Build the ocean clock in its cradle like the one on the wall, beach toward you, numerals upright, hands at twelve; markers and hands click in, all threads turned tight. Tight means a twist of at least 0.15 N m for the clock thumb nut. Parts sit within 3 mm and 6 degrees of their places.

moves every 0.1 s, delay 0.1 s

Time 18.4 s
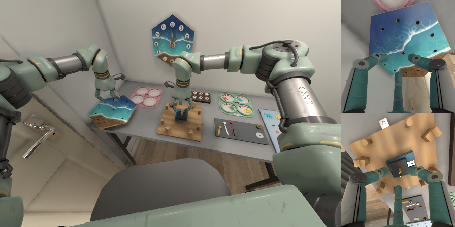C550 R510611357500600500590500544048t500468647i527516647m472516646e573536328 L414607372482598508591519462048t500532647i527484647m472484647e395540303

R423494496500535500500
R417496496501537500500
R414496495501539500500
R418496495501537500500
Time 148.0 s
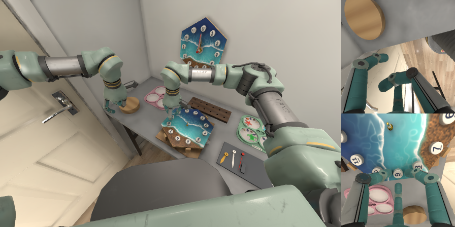C550 R501617349500600500405500469032t500476647i521512646m479513647e568553331 L437601346482598508591519463046t500472602i528484647m472484647e392532298

hold
hold
Rt500504501i497498500m503498500
hold
Rt500504501i497498501m503498501
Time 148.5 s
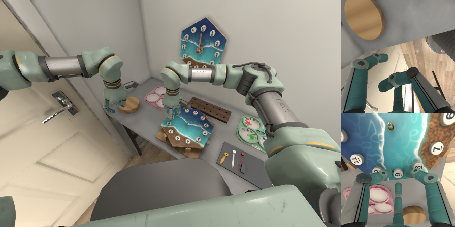C550 R500617349500600500405500469030t500478647i520512646m480512647e568553331 L437601345482598508591519463046t500472602i528484647m472484647e392532298

Rt500504501i497498501m503498501
Rt500504501i497498501
Rt500504500m503498500
Rt500506499i497498500m503498500
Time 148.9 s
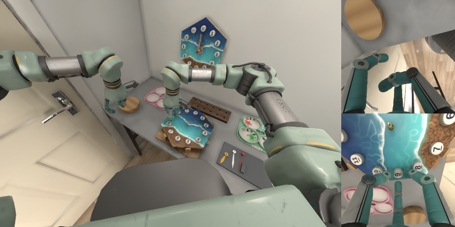C550 R500617349500600500405500469021t500483649i516510648m483510648e568553331 L437601345482598508591519463046t500471602i528484647m472484647e392532298

Rt500507498i497498500m503498500
Rt500507498i497498500m503498500
Rt500505499i497498500m503498500
Ri497498500m504498500
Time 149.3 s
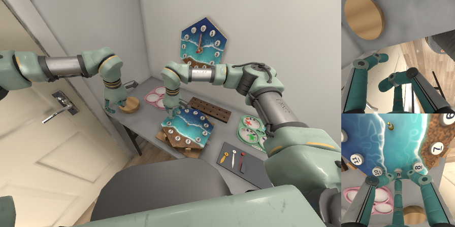C550 R500617349500600500405500469011t500490647i513508648m486508648e568553331 L437601345482598508591519463046t500472602i528484647m472484647e392532298

Ri496498500m504497499
Ri496498499m505497498
Ri496498499
R500499499
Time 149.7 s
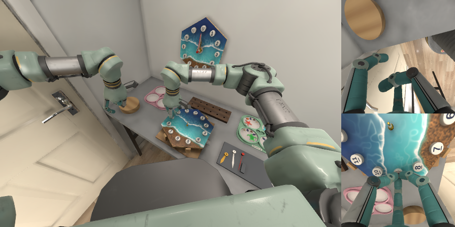C550 R500617349500600500405500469004t500492647i510506648m490506648e568553331 L437601345482598508591519463046t500471602i528484647m472484647e392532298

R500501499
R499507499
R500516499
R500518499
